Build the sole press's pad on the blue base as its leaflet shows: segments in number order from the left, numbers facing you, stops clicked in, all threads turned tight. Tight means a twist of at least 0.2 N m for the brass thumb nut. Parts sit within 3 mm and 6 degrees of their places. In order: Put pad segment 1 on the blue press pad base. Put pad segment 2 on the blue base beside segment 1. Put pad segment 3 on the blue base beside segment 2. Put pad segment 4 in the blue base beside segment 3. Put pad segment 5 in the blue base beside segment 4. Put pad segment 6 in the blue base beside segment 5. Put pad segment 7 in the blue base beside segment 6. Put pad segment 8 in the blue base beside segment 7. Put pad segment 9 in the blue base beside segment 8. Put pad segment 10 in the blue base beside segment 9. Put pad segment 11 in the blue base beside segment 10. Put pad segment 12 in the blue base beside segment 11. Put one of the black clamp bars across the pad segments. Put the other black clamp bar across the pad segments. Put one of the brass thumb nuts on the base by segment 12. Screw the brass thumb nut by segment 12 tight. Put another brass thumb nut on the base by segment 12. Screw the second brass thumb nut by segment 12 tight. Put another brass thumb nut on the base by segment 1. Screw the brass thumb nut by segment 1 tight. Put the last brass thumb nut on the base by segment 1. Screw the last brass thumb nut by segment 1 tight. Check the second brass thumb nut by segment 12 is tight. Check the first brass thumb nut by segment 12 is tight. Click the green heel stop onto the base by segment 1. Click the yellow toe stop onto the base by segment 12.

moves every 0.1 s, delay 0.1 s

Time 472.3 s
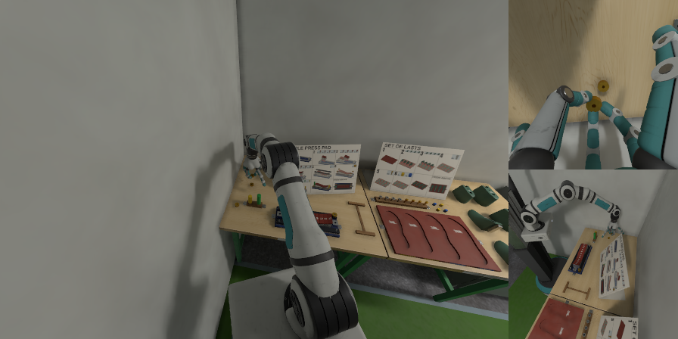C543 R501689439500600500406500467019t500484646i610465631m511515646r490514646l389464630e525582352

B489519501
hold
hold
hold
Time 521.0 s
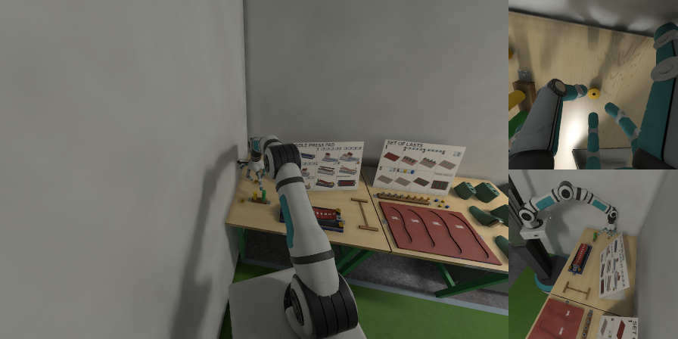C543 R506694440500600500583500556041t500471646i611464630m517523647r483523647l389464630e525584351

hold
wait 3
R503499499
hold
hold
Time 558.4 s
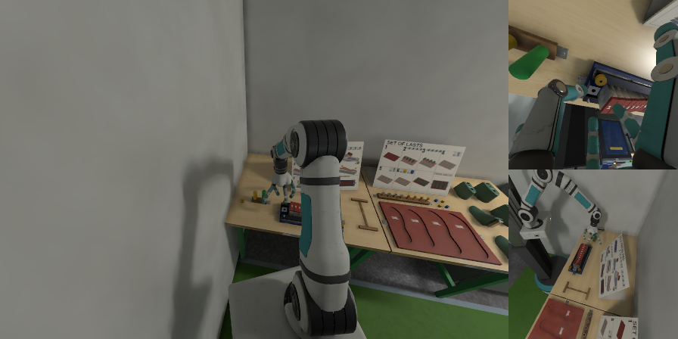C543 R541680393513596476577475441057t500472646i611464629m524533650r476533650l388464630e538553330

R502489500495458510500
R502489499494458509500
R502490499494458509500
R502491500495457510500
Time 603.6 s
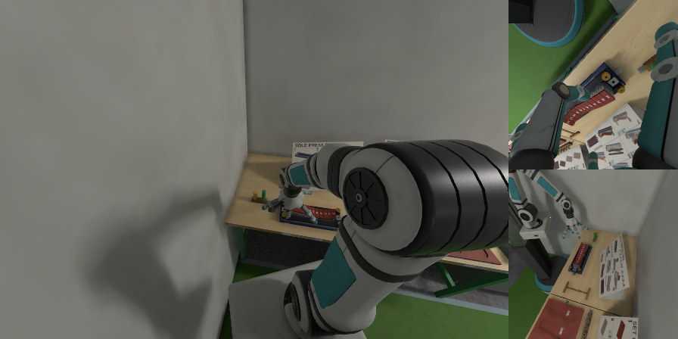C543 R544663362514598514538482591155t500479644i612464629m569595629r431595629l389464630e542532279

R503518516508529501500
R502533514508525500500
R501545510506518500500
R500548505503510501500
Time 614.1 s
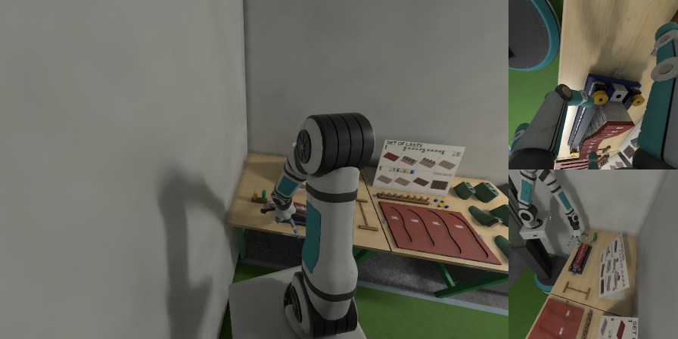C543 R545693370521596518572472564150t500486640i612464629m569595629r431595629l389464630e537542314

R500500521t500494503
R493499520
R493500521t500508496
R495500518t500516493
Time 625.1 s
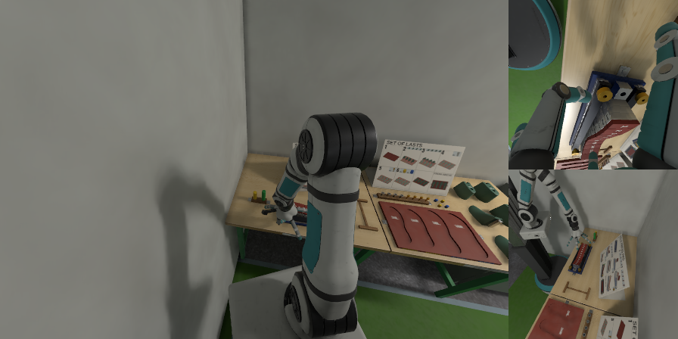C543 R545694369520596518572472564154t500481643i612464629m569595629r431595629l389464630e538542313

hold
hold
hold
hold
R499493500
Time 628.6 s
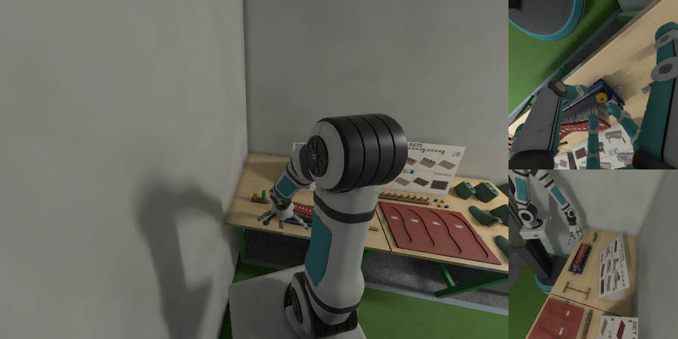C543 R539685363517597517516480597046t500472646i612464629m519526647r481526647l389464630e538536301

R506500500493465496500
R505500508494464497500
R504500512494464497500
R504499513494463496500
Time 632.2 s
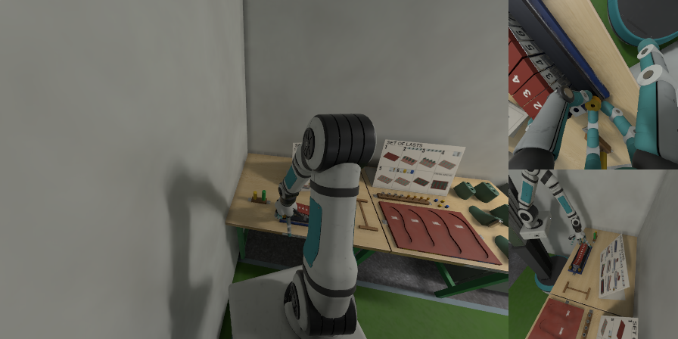C543 R543696373506599513402504519020t500483646i597468641m511516647r490514647l402468641e541544318

hold
Rt500525482i496502502l499500499
Rr517480483l503501501
hold
Ri504498497l499499499
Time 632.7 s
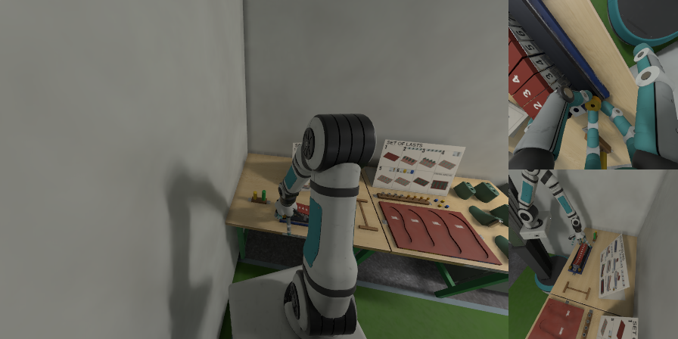C543 R543696373506599513402504519020t500483646i591471644m511515647r490514647l404469642e541544318

Ri510496493l491497493
Ri512496492l490497493
Ri512496491l490497493
Ri512496491l490497492
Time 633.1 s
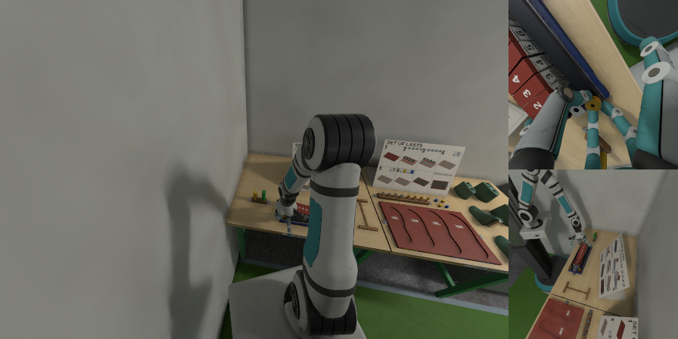C543 R543696373506599513402504519020t500483646i601467638m511515647r490514647l397467636e541544318

Ri509497492
Ri506498495
hold
hold
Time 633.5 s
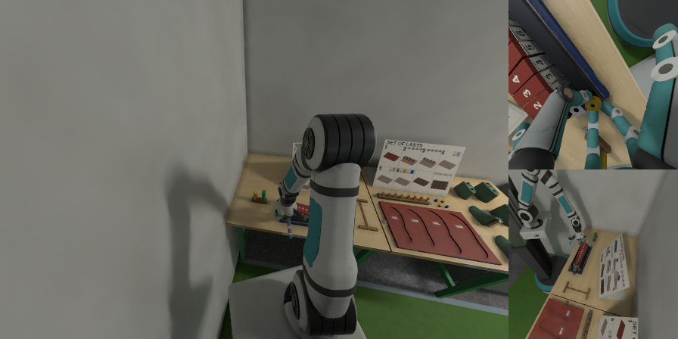C543 R543696373506599513402504519020t500483646i611464630m511515647r490514647l389464630e541544318

hold
R501499499500507499500
R501498499500515499500
R501499499500518499500
R500499499501518499500
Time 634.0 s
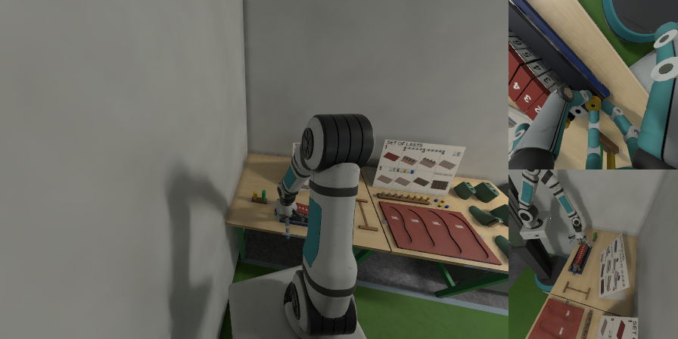C543 R543696373508599511406504532020t500483646i611464629m514514647r492515647l388464630e540544318

R500499498501518499500
R500499498500518499500
R500499497500518499500
R500498497500519499500
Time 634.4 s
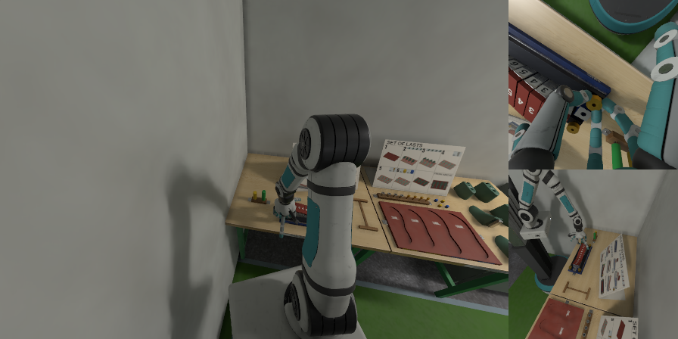C543 R543696374511599509417504556020t500483646i611464629m517511647r496516646l388464630e539545318

R500498498500519500500
R501498500500518500500
R501498500500518500500
R501498500500518500500l501500501
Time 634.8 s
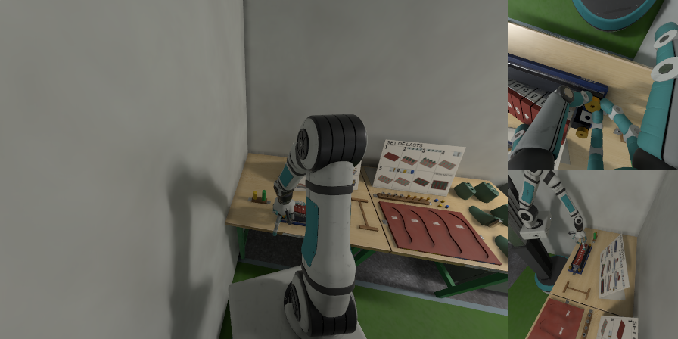C543 R543696373514599505436505577018t500484645i611464629m514510646r497518646l388464629e539545319

R501498500500518500500r508475485l501500500
R501498500500518500500m479485484r506475485
R501498500500518500500m479486485
R501498500500518500500m478487485r503475487
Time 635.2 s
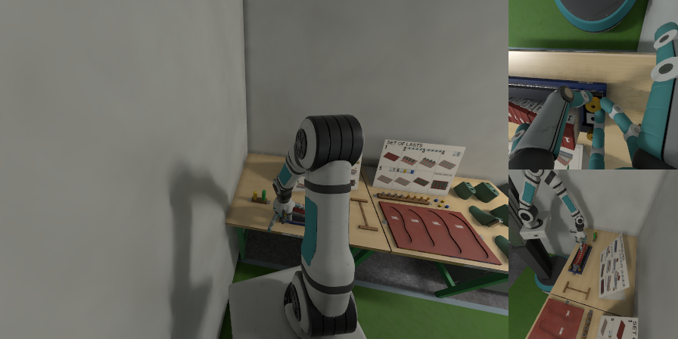C543 R543696373515599502459505591019t500484645i611464629m516508645r501519645l390464630e538546321

R501498501500518500500
R501498501500516500500
R503498501501510500500
hold
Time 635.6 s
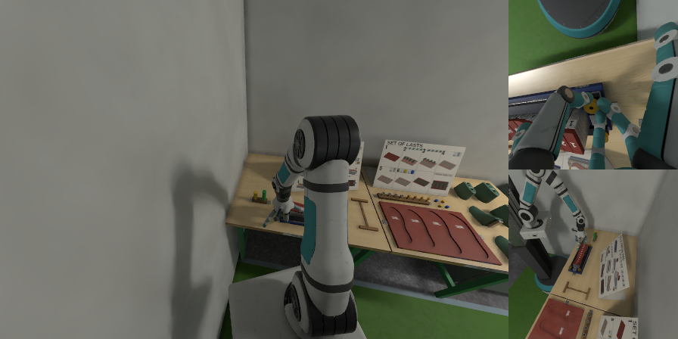C543 R543696373515599498482505598014t500486644i611464629m512505643r503518644l390464631e539547322

hold
Rt500507494m498501498r497497498
Rt500491498m504506500r496506500
hold
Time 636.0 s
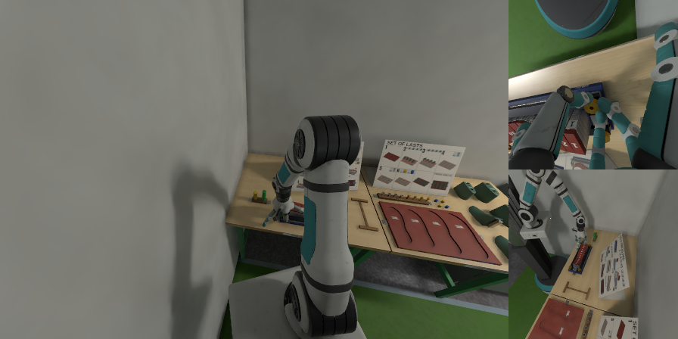C543 R543696373515599498484504599017t500486643i611464629m514505643r503519644l390464631e539547322

Rt500490498m503507500r494504500
Rt500488500m502508500r493504500
Rt500494502m501508500r495505500
Rt500499502m502508499r496506499
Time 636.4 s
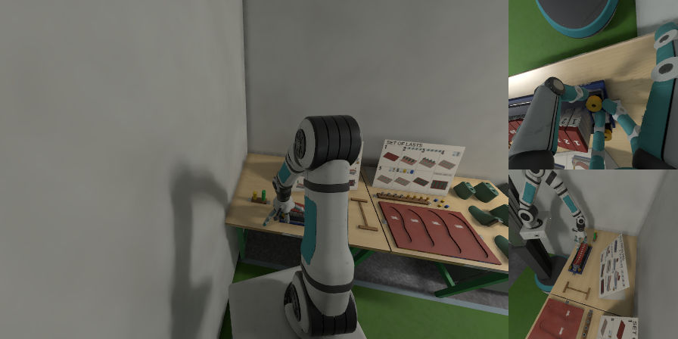C543 R543696373515599498484504599034t500472642i611464629m518513643r497524643l390464631e538547322

Rt500501503m502508500r492504502
Rt500499503m502508502r490501503
Rm500506503r490498503
Rm499503503r492497502
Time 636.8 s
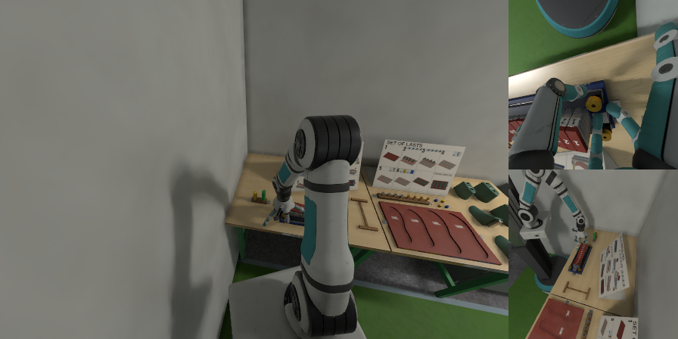C543 R543696373515599498484504599043t500471645i611464629m520523644r488527645l390464631e538547322

Rt500499501r490496503
R501498500r490496503
R501491500
R501484499r497501501
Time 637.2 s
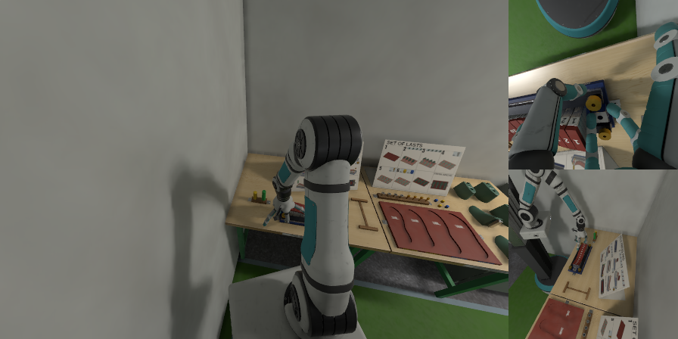C543 R543695373515599498484504599046t500470647i611464629m519525646r477523648l390464631e538547321

R501482499r504502499
R501485499r506503499
R500492500
R500497500m499500501r503501499
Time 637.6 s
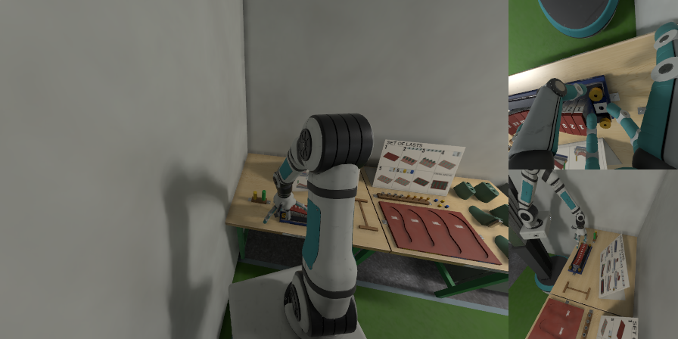C543 R543688374515599498484504599046t500470647i611464629m519524646r480525647l390464631e539543316

hold
R501499499
Rt500502500m498498500r501498500
hold
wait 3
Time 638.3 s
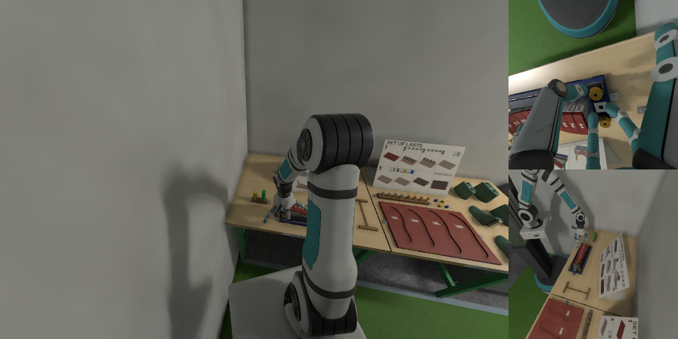C543 R543688373515599498484504599041t500472647i611464629m517523647r483523647l390464631e539543316

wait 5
R501499499499491501500
R501500499499481501500
R502500499500471502500
R501500498500462502500
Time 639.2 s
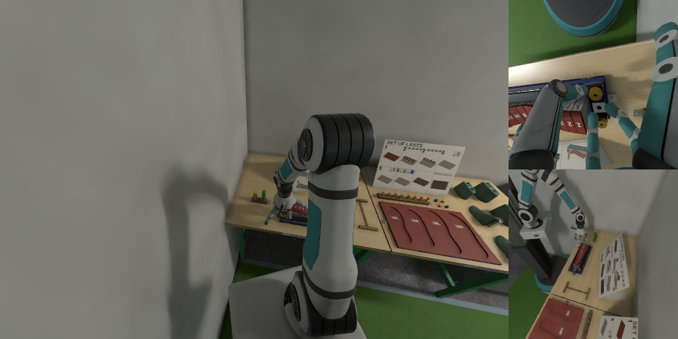C543 R543688373514599499470505595041t500472647i611464629m517523647r483523647l390464631e539543316

R501500498500458501500
R501500499501457500500
R501501498501459500500
R501501498501462499500
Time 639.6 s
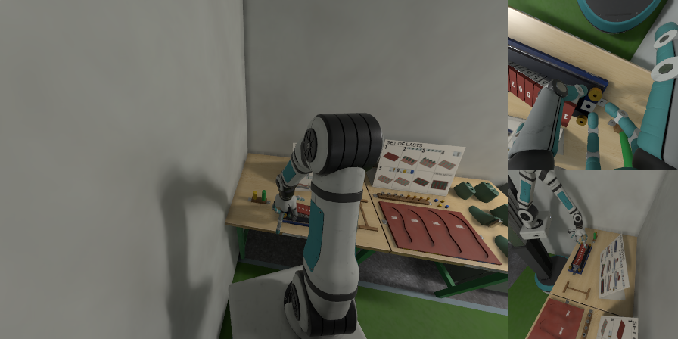C543 R543689374510599507420504560041t500472647i611464629m517523647r483523647l390464631e540541313

R501503499501472499500
R501506499501482499500
R501510499501491499500
R501512499
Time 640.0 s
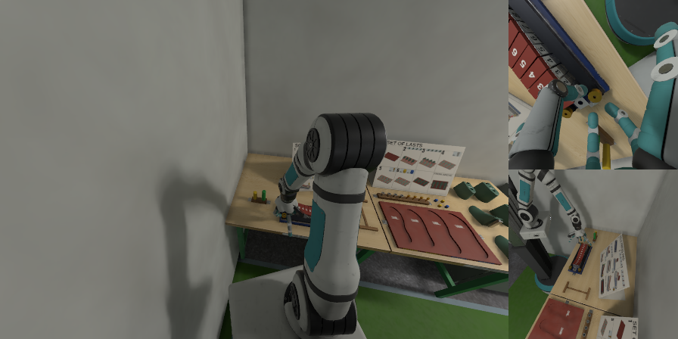C543 R543691374507599513402505521041t500472647i611464629m517523647r483523647l390464631e541541313

R500511499
R500508499
R501504499
hold
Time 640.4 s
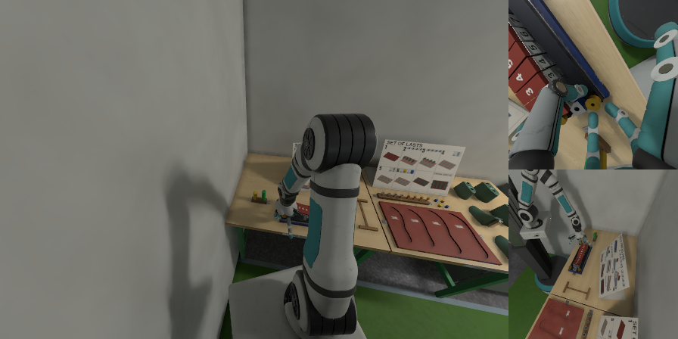C543 R543696373508599513402505519041t500472647i611464629m517523647r483523647l390464631e541544317

hold
hold
Rt500504500i501500500m498497500r502497500l497499498
Rt500507500m496494500r504494500
Rt500510500m494492500r506492500
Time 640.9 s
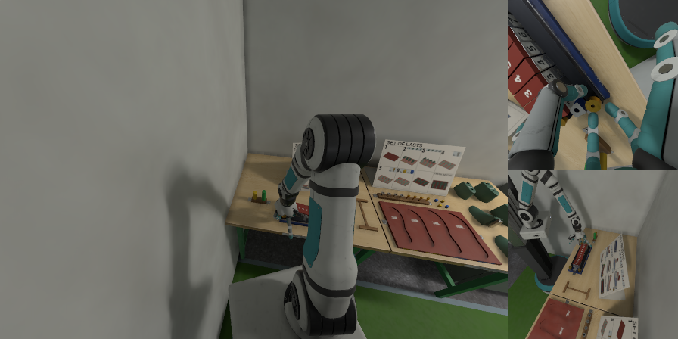C543 R543696373508599513402505519040t500472647i612464629m516522647r483523647l390464630e541544317

Rt500511500m493490500r507491500l499500500
Rt500503499m498497499r502497499
Rt500511494i497501503m493491494r506491494l502500502
Rt500520486i495502505m488484487r512485488l506502505
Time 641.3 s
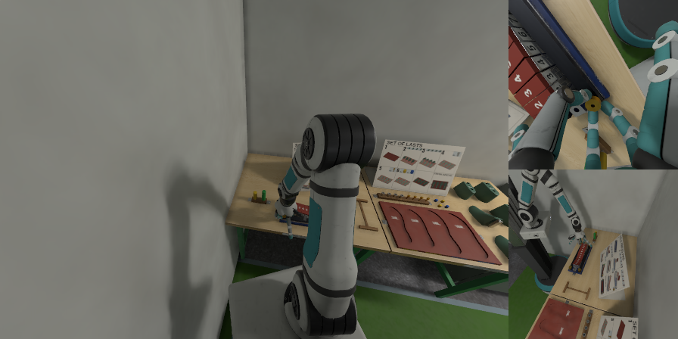C543 R543696373507599513402505519022t500482647i613464629m512516648r488516648l386463628e541544317

Rt500526482i494502505m485479483r515480484l506502505
Ri494502505r515481485l506502505
Ri494502505m484479483l506502505
Ri494502505l506502505
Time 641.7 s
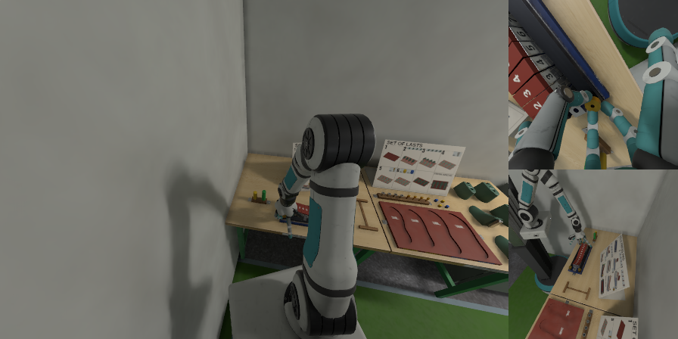C543 R543696373507599513402505518020t500484645i607466635m512516647r489514646l392465633e541544318

R501498499500500500500i494502504l506502504
Ri494502504m484478483l506502504
Ri495501503r515482486l506502504
Ri505498495l492497493
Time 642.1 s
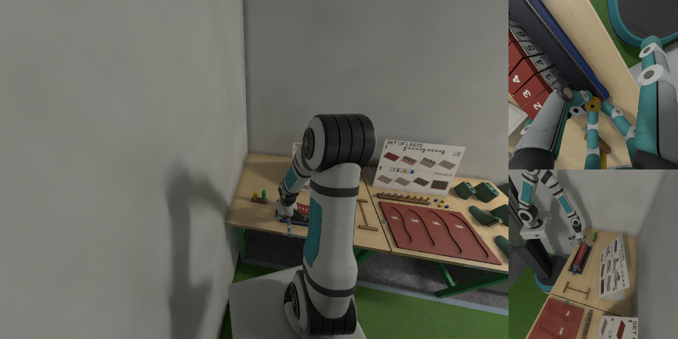C543 R543696373507599513402504518020t500484645i600468640m511516647r489514646l399467639e541544317

Ri507498494
Ri508497494
Ri510497492l493498494
hold
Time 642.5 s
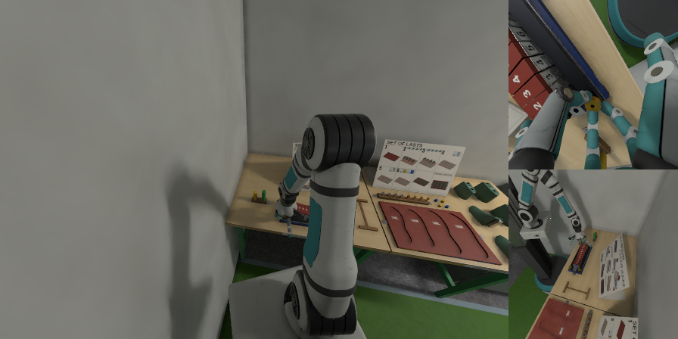C543 R543696373507599513402504518020t500484645i604466636m512516647r489514646l393465633e541544317

hold
hold
hold
hold
hold
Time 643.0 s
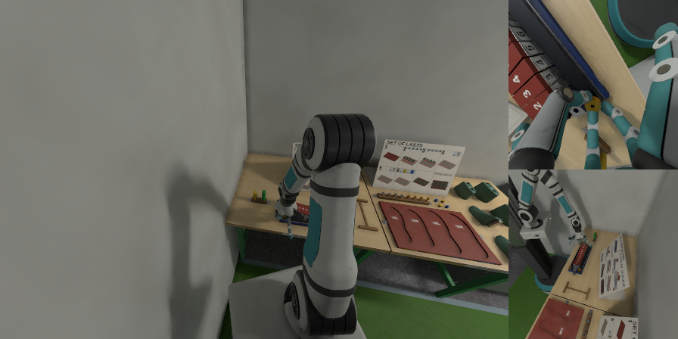C543 R543696373507599513402504518020t500484645i611464630m511516647r489514646l389464630e541544317

R501498499500508499500
R501498500500515499500
R501499499501518500500
R501499499501518500500
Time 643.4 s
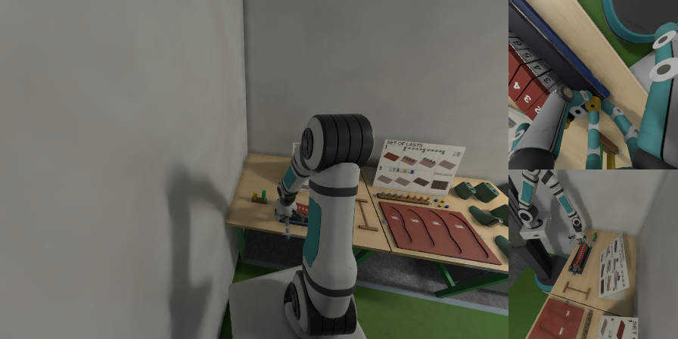C543 R543696373509599511405504532020t500484645i611464630m514514647r491515646l389464630e540544318

R501499499500518499500
R500499498500518499500
R500499498500518499500
R500499498500519499500
